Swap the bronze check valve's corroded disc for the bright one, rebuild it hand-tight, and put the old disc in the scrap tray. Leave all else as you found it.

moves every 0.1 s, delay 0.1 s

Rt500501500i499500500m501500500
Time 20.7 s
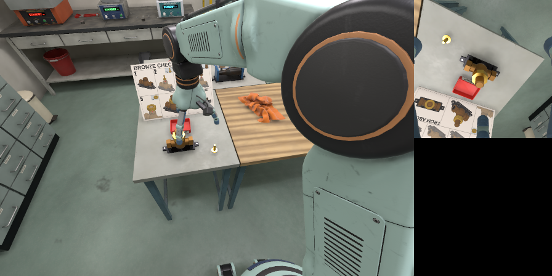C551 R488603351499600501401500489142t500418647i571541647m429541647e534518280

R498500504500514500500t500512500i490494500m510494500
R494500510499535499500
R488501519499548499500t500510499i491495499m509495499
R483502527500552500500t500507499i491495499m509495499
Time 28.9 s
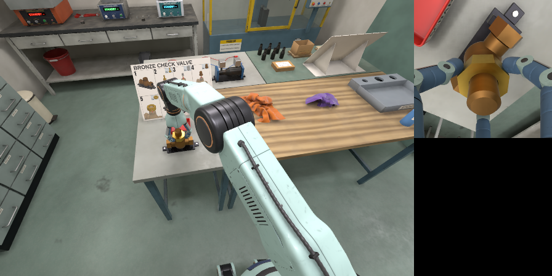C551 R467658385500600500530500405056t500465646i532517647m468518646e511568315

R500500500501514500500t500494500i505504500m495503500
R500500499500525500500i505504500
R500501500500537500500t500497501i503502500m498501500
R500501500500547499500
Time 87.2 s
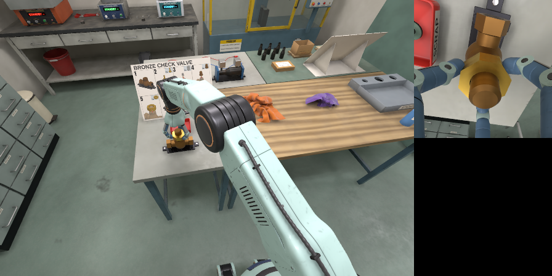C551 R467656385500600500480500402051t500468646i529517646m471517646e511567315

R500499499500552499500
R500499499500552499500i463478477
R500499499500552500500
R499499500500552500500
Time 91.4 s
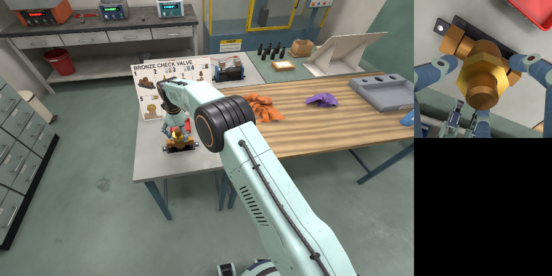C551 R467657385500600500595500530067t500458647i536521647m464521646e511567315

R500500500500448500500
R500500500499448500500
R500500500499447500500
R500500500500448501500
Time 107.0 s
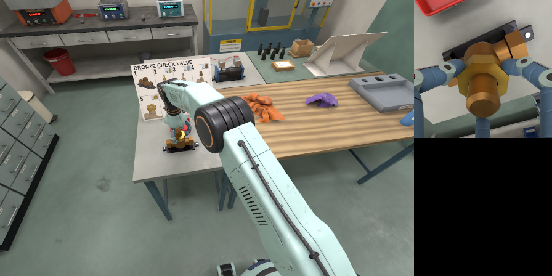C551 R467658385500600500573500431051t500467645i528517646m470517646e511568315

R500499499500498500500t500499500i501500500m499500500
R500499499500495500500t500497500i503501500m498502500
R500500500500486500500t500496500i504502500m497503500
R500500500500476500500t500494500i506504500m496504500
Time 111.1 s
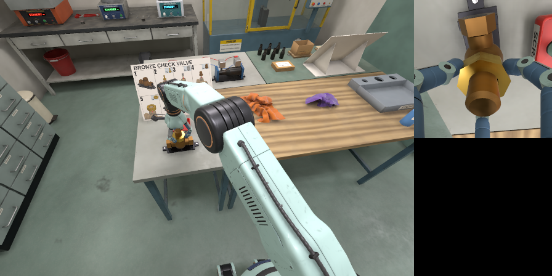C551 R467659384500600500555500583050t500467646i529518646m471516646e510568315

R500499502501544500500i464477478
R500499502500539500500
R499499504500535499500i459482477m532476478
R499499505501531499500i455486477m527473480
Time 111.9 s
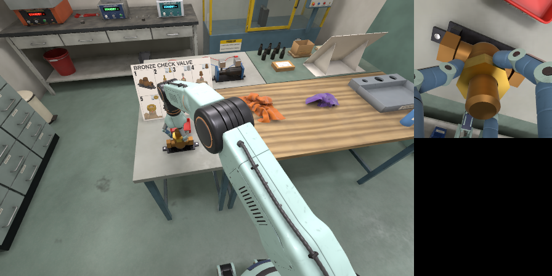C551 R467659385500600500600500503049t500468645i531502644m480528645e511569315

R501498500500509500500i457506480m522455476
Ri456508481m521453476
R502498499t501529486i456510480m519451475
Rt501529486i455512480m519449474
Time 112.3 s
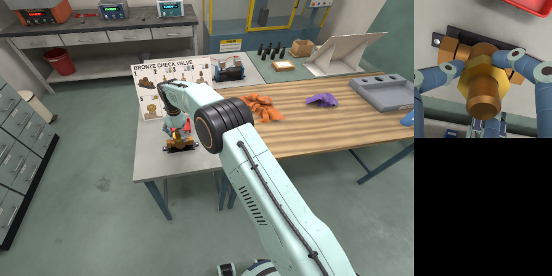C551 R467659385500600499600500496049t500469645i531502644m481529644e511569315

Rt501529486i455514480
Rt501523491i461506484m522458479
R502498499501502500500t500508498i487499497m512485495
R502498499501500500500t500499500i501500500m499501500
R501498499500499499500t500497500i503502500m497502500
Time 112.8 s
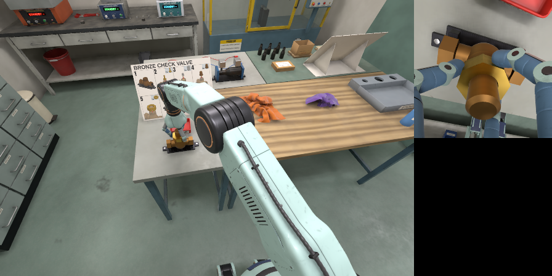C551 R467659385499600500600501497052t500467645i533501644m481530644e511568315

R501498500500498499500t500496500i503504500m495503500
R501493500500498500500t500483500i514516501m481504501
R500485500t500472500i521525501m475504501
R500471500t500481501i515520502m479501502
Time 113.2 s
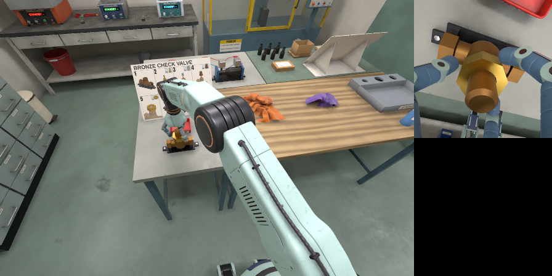C551 R467657385500600500600500500072t500455646i541510645m469533645e511568315

R500459500t500493501i506513501m486497501
R501451498
R503448494t500501500i498503500m496497500
R507455488
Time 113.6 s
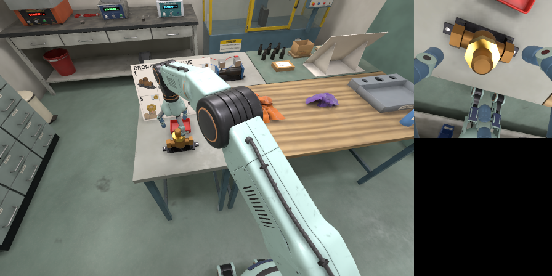C551 R467638384500600500600500500100t500442647i551528647m451530647e512560312

R510465482m499499500
R510477482
R507488487
R504495494
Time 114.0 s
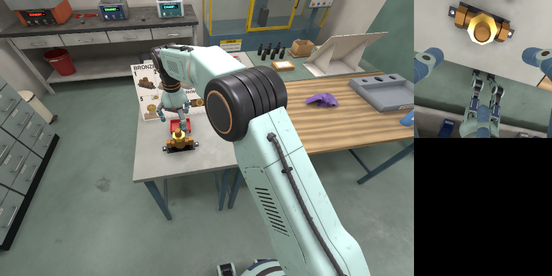C551 R471625377500600501600500500100t500442646i550529647m450529647e516546306

hold
R500500500
hold
R499501501t500506500i495497500m505497500
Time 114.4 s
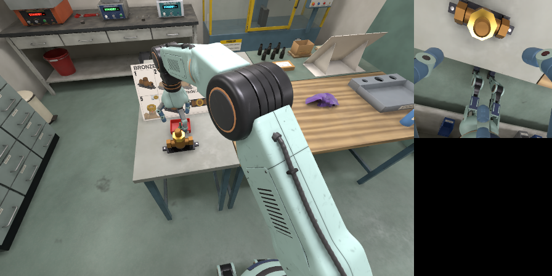C551 R472624376500600500600500500100t500442646i550529647m450529647e517544304

R496507508500496500500t500512500i490494500m510494500
R491515515500492500500i490494500m510494500
R489530519500490500500t500507500i496498500m504497500
R490542518500490500500t500504500i496498500m504497500
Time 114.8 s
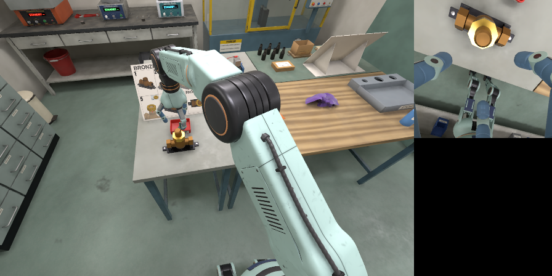C551 R469631382500600500600500510078t500454647i541524647m459524647e514553309

R493549512500490500500t500504499i494497499m506497499
R497549505500490500500t500514497i480488495m520489495
R500542501501490501500t500505500i493496499m507496499
R500532500501490501500t500497501i505503501m495503501
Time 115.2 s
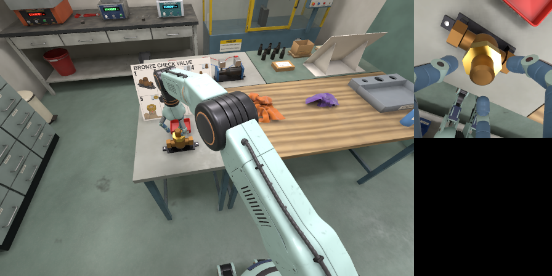C551 R467651385500600500597500525051t500464645i528516644m472516644e511565314

R500522499500490500500t500492502
R500515500500491500500i507504501m493504501
R500507500
R501502500500498500500
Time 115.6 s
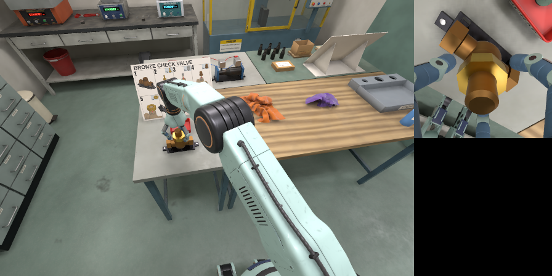C551 R467658385500600500593500536071t500456647i538522646m462522646e511568315

hold
R500500500
Rt500506500i495497500m505497500
R500500500500501500500t500512500i490494500m510494500
R500500500500502500500t500512500i490494500m510494500
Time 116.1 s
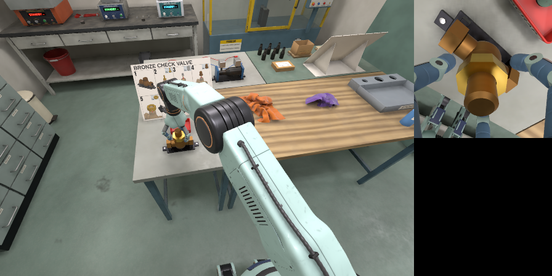C551 R467659385500600500593500537070t500457647i537521646m463521646e510569315

R500500500500503500500i490494500m510494500
R500500500500503500500t500509497i491495497m509495497
R500500500500502500500t500521491i476487488m524485488
R500500500500503500500t500532484i463480477m536478477
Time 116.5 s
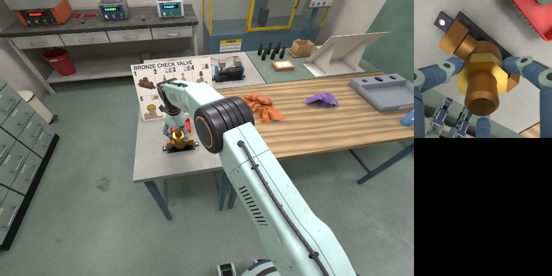C551 R467658385500600500594500533053t500465647i530517647m471518647e510569315

R500500500500507500500t500532484i463480477m537478476
R500499500500512500500t500531485m536477477
R501499500500514500500
R501499500501514500500t500530486
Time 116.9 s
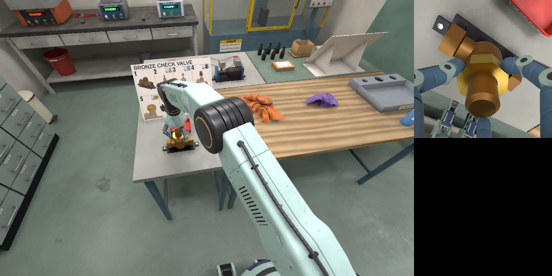C551 R467659385500600500598500521051t500467646i529515646m472518646e510569315

R500499500501514500500
R500499500500514500500
R500499500500513500500
R500499500500512500500i462482478m535476477
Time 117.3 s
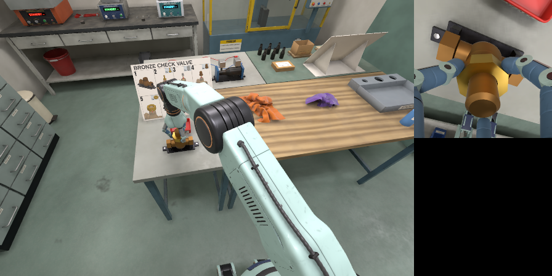C551 R467659385500600500600500501051t500467646i529515646m472518646e510569315

R500499500500511500500
R500499500500509500500
R500499500501505500500
Ri461484477m533473477
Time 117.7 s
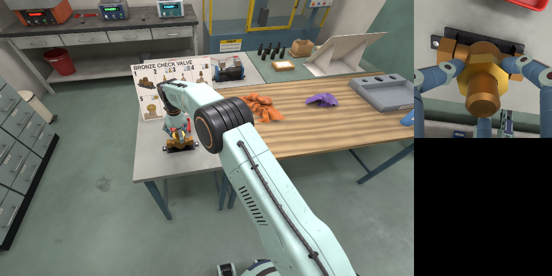C551 R467659385500600500599500487050t500467646i530515646m472519646e510569315

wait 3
Ri460485477m533472477
R500498500
hold
R500498500500502500500i460486477
hold
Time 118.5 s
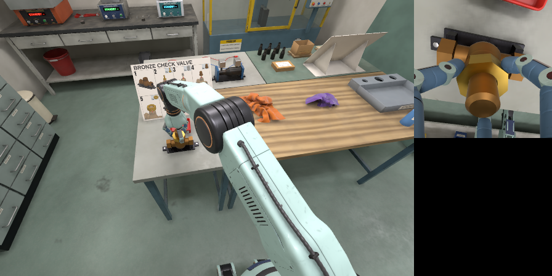C551 R467659385500600500599500487050t500467646i530515646m472519646e510568315

Ri459487477m532471476
hold
R500498500500506500500
R500498500500511500500
R500498500500514500500i459488477m532469476
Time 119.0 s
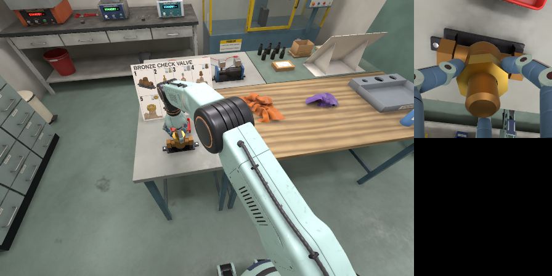C551 R467659385500600500599500484050t500467646i530514646m472519646e510569315

R500498500500514500500
R500498500501513500500t500529487i457492477m530466475
R500498500501512500500
Ri456496478m528463476
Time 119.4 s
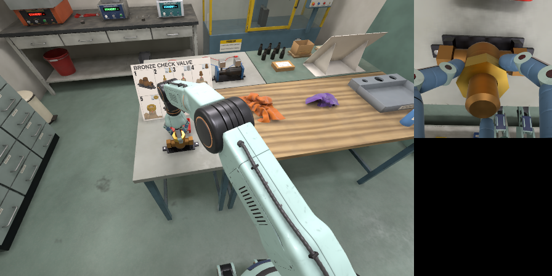C551 R467659385500600500595500469050t500468645i531511645m475523646e511568315

R500498499500505500500i456498478m527461476
Rm526460475
Ri455500478m526459475
Rt501522491i463498484m523467482
R500498499500502500500t500508498i488497497m509491497
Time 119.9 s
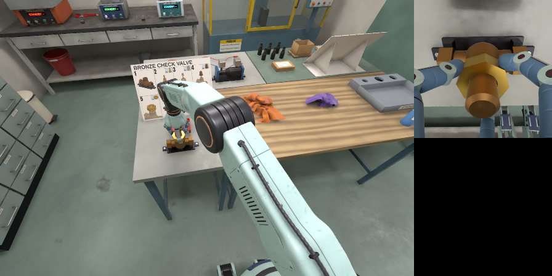C551 R467659385500600500594500465050t500468645i531510645m475524646e511568315

R500498499500500500500t500499500i501500500m499500500
R500498499500499499500t500497500i502502500m497501500
R500498500500499499500t500495500i503503500m496502500
R500493500500499500500t500482500i513512500m483505500
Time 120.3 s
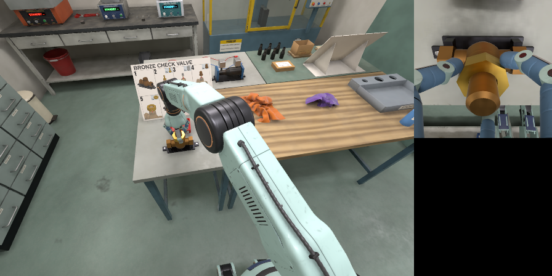C551 R467658385500600500595500468056t500465646i535511646m473525646e510568315

R500486500t500477501i519518500m478506501
R500472500t500483500i514515500m482503500
R500459499t500492500i506508500m490501500
R502450498
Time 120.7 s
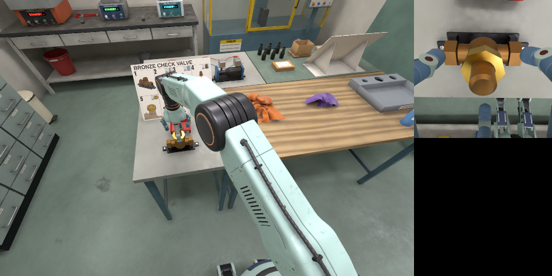C551 R467649385500600500595500468097t500443646i550527646m453530647e511565314

R504449495m498499500
R507455488
R510466482
R510477483
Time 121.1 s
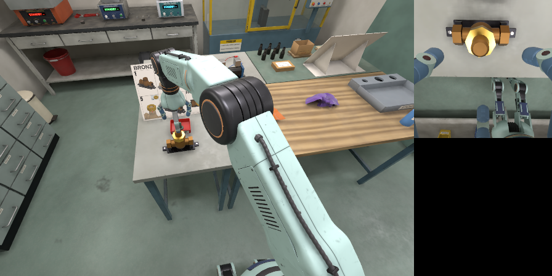C551 R469629381500600500595500468100t500442646i550528646m450529647e514553309

R507487487
R503495493
R501499498
hold
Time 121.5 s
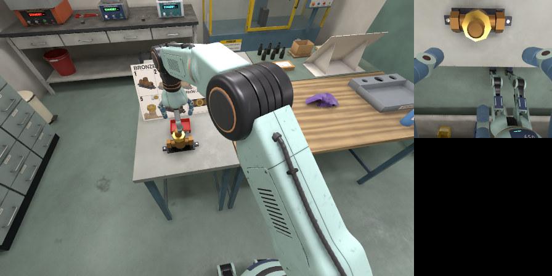C551 R472624376500600500595500468100t500442646i550528646m450529647e517544304

hold
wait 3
R500501500
hold
hold
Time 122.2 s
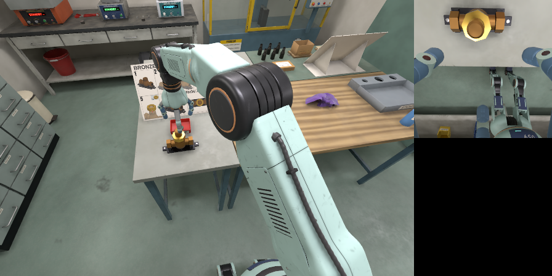C551 R472624376500600500595500468100t500442646i550528646m450529647e517544305

hold
hold
hold
hold
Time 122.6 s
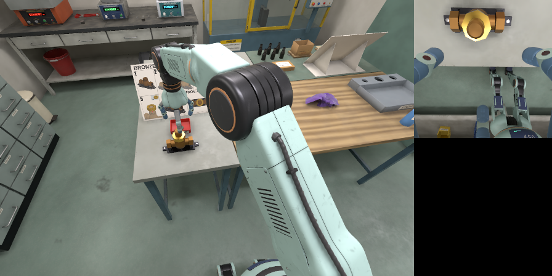C551 R472624376500600500595500468100t500442646i550528646m450529647e517544305

hold
hold
hold
hold
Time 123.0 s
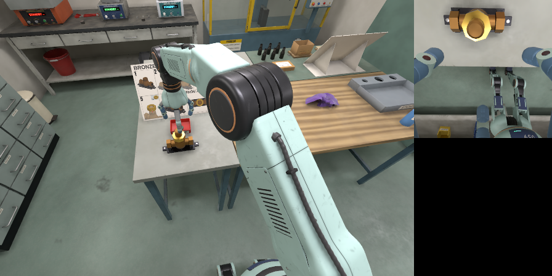C551 R472624376500600500595500468100t500442646i550528646m450529647e517544305

done
